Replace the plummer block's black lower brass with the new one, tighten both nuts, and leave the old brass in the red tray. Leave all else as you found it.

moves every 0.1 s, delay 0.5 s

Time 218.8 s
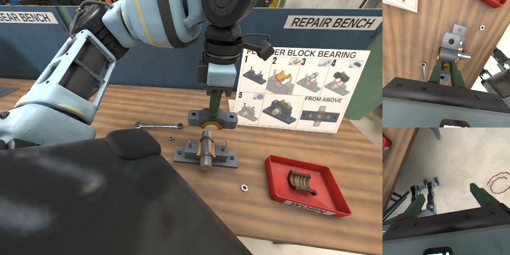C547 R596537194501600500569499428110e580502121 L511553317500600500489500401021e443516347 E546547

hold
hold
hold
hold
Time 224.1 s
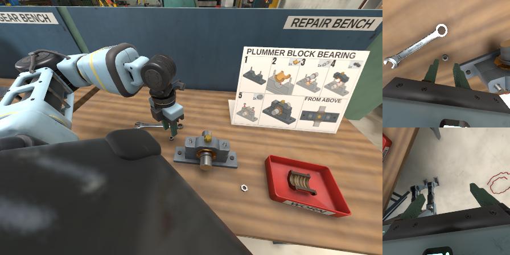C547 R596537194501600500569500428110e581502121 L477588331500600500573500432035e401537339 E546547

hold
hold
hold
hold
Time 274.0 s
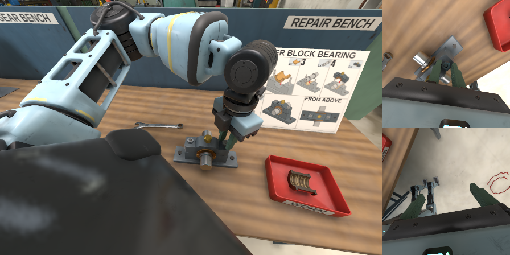C547 R596537194501600500569499428110e580502121 L523574308500600500555500416024e456515346 E546547

L500499500500470500500
L500500500500489500500
hold
L500500500500500500488
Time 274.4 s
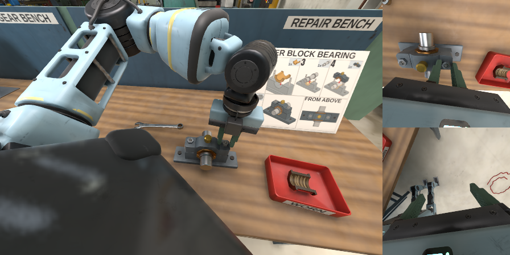C547 R596537194501600500569499428110e581502121 L523575308500600500598500481024e455512345 E546547

hold
hold
hold
hold
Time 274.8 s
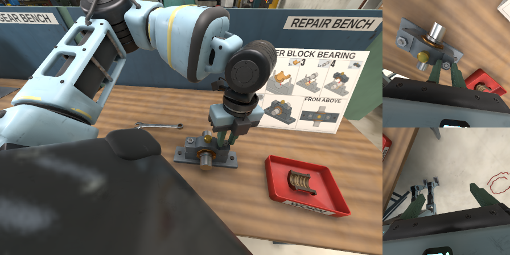C547 R596537194501600500569499428110e581502121 L523575309500600500598500519024e455510344 E546547

L500500500500501500494
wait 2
L500500500500522500500
L500500500500545500500e500506502
L500500500500552500500
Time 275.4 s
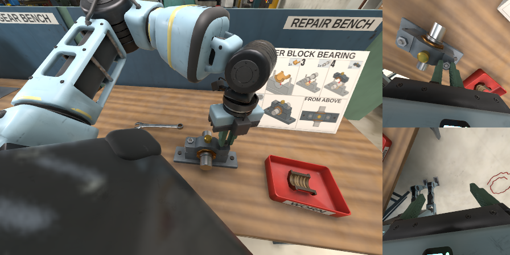C547 R596537194501600500569499428110e581502121 L523574309500600500598500519016e455510344 E546547

L500500500500553500500
L500500500499553500500e500508503
L500500499499553500500
L500500499500553500500
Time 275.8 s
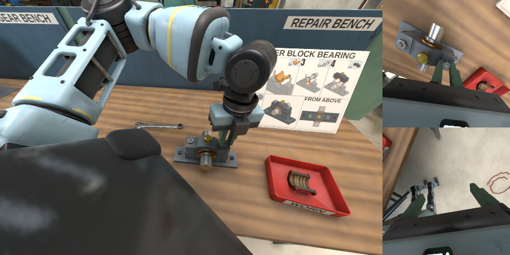C547 R596537194501600500569499428110e581502121 L523574309500600500600500505016e455511344 E546547

L500500499500553500500e501506502
L500500499500553500500
L500500499500553500500
L500500499499553500500e502507501
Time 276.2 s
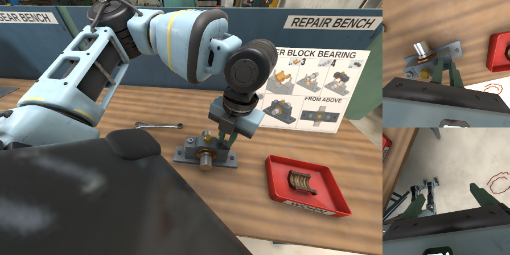C547 R596537194501600500569499428110e580502121 L523574309500600500573500431016e455514345 E546547

L500500499499553500500
L500500499500553500500
L500500499500553500500e501505501
L501500499500553500500
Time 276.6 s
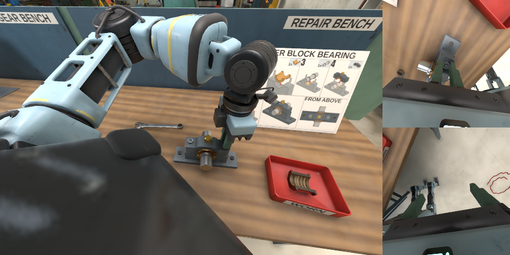C547 R596537194501600500569499428110e581502121 L523575309500600500501500400016e456518346 E546547

L501500499500553500500
L501500499499553500500e501506501
L501500499499553500500
L501500499500553500500
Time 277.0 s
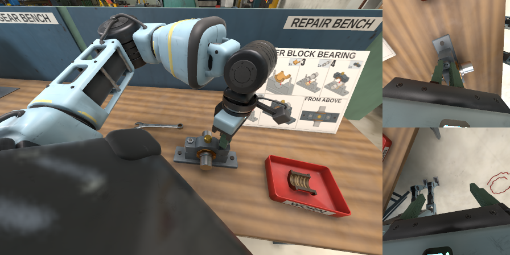C547 R596537194501600500569499428110e581502121 L523575309500600500428500430016e456521347 E546547

L501500499500553500500e502506501
L501500499500554500500
L501500499500553500500
L501500498499553500500e500505501
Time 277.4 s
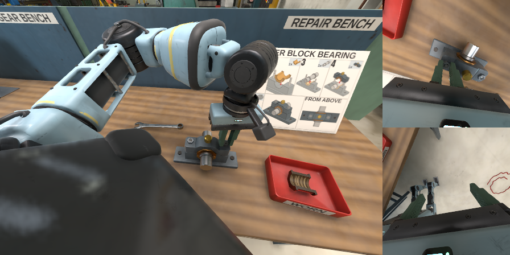C547 R596537194501600500569499428110e581502121 L523574309500600500400500504016e457523348 E546547

L501500498499553500500
L501500498500553500500
L501500498499550500510e501504500
L501500498499531500508
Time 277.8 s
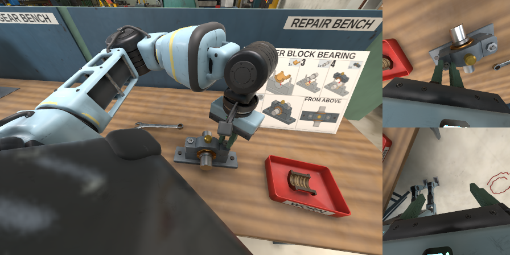C547 R596537194501600500569499428110e581502121 L523575309500600500434500575016e458527348 E546547

L500500499500511500500
hold
L500500501500496500500
L500500501500477500500
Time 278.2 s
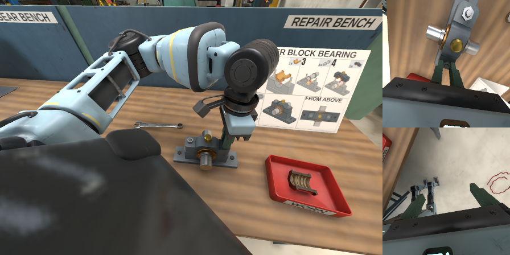C547 R596537194501600500569499428110e580502121 L522574309500600501518500598016e458529348 E546547

L500500500500457500500
L500500500500449500500e498492499
L500500500500447500500
L500500500500447500500
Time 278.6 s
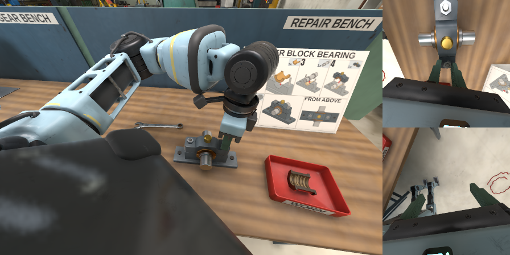C547 R596537194501600500569499428110e581502121 L523575308500600500536500593024e458530349 E546547

L500500500500447500500
L500499500501447500500e499493499
L500500500501447500500
L500500500500448500500e498492499
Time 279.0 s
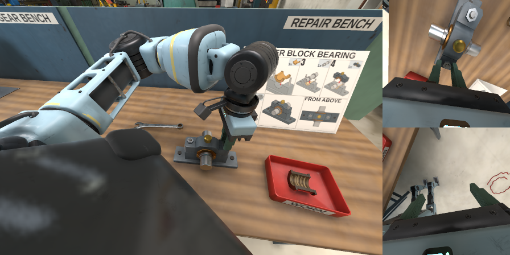C547 R596537194501600500569499428110e581502121 L523575308500600500483500599024e458528348 E546547

L500500500500447500500
L500500500500447500500
L500500500500447500500e500493498
L500500501500447500500
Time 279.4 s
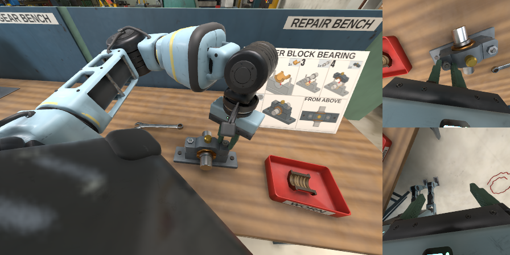C547 R596537194501600500569499428110e581502121 L523575308500600500417500556024e457526348 E546547

L500500500500447500500e499492498
L500500500500447500500
L500500500500448500500
L500500500500447500500e499492498
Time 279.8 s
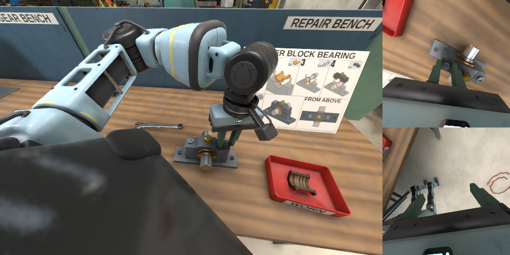C547 R596537194501600500569499428110e581502121 L523575308500600500402500479024e457524348 E546547

L499500500500447500500
L500500500500447500500
L500500500500447500500e499490497
L500500500500448500500
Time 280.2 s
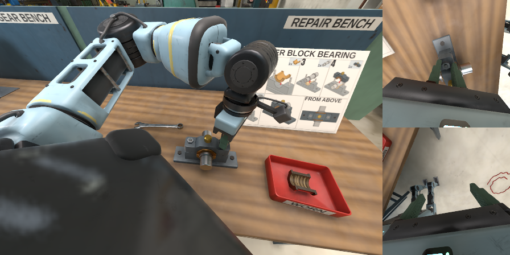C547 R596537194501600500569499428110e580502121 L523575308500600500448500415024e456520347 E546547

L500500500500448500500
L500500500500447500500e500492497
L500500501500447500500
L500500500500447500500
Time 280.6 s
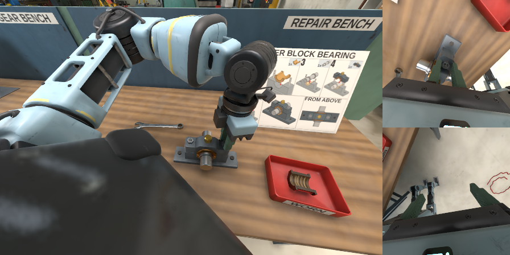C547 R596537194501600500569499428110e581502121 L523575309500600500525500403024e456517346 E546547

L500500500500451500500e500490496
L500500500500469500500
hold
hold
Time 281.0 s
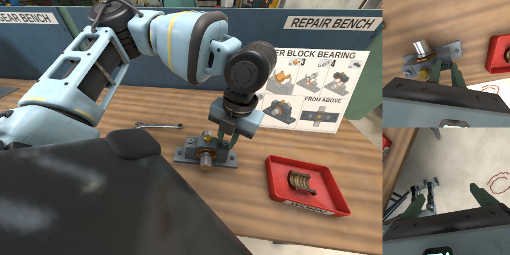C547 R596537194501600500569499428110e581502121 L523575308500600500587500451024e455513345 E546547

L499500500500500500488
hold
hold
hold
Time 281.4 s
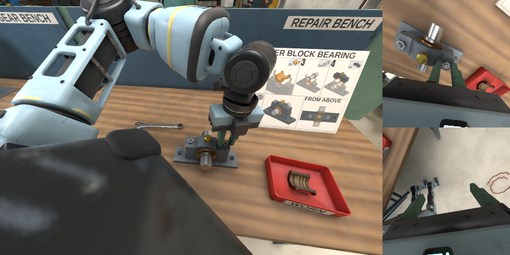C547 R596537194501600500569499428110e581502121 L523575309500600500599500515024e455510344 E546547

hold
L500499500500500500494
hold
hold
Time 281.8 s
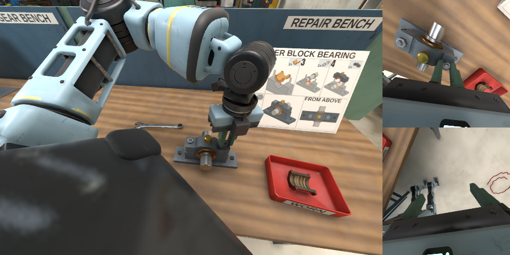C547 R596537194501600500569499428110e580502121 L523575308500600500599500517017e455510344 E546547

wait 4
L500499500500523500500
L500499500500545500500
L500499500500552500500e501507502
L500499500500553500500
L500499500500553500500
L500499499500553500500e502507502
L500499499500553500500
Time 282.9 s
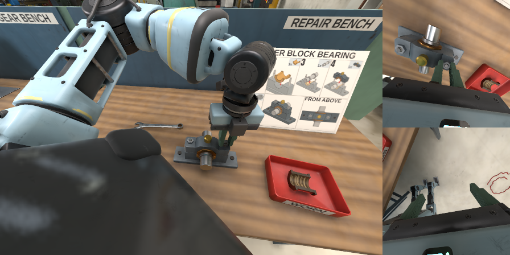C547 R596537194501600500569499428110e580502121 L523575308500600500600500493016e455511344 E546547

L501499499500553500500e501506502
L501499499500553500500
L501499499500553500500
L501499499500553500500e501507502
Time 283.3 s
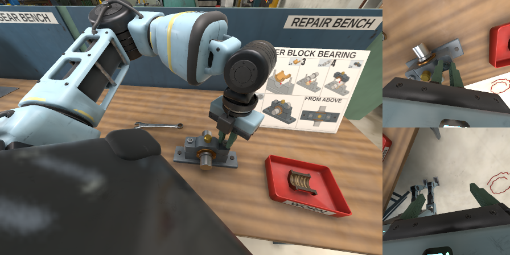C547 R596537194501600500569499428110e580502121 L522575308500600500564500423016e455515345 E546547

L501499499499553500500
L501498499499553500500e501505501
L501498498500553500500
L501499498500553500500e502505501
